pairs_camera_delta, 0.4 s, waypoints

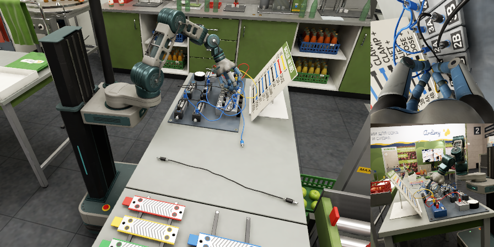R 260 -193 1373, 48 85 22, -8 -21 98, 15, tips 0 -20 156, 14 0 154, 0 14 154, -19 0 156. Base. Camera 1584, -1 -81 -59

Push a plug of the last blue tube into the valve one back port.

position x=+15 y=-7 z=+10 rotation rx=+0.0 ry=+0.1 rz=-0.1 grip=-4 thumb thumb_x=+0 thumb_y=+4 thumb_z=-2 index index_x=+0 index_y=+0 index_z=+0 middle middle_x=+0 middle_y=-1 middle_z=+0 ring ring_x=+6 ring_y=+0 ring_z=-3
